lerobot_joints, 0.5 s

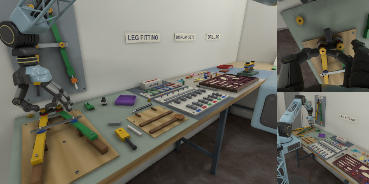R joints -32 60 2 61 -3 60 147, 786 472 60, -1 -2 -100, -37 -93 2, 18, tips 0 -22 157, 30 98 175, 0 19 160, -30 97 175. Torso joints 489. Camera 141 532 297, 71 -63 -33, -67 -74 -4
{"j1.pos": -32.2, "j2.pos": 60.2, "j3.pos": 2.0, "j4.pos": 61.1, "j5.pos": -2.6, "j6.pos": 59.9, "j7.pos": 146.6, "grip.pos": 12, "thumb_x.pos": 0.0, "thumb_y.pos": -22.2, "thumb_z.pos": 157.1, "index_x.pos": 30.3, "index_y.pos": 98.3, "index_z.pos": 174.8, "middle_x.pos": 0.0, "middle_y.pos": 19.2, "middle_z.pos": 160.0, "ring_x.pos": -30.3, "ring_y.pos": 97.4, "ring_z.pos": 175.0, "t1.pos": 489.0}

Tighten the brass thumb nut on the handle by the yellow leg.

{"j1.pos": -27.3, "j2.pos": 58.2, "j3.pos": 13.1, "j4.pos": 65.5, "j5.pos": -14.8, "j6.pos": 57.8, "j7.pos": 100.1, "grip.pos": 18, "thumb_x.pos": 0.0, "thumb_y.pos": -25.8, "thumb_z.pos": 157.1, "index_x.pos": 30.3, "index_y.pos": 115.3, "index_z.pos": 164.4, "middle_x.pos": 0.0, "middle_y.pos": 23.7, "middle_z.pos": 160.0, "ring_x.pos": -30.3, "ring_y.pos": 117.3, "ring_z.pos": 163.5, "t1.pos": 488.7}
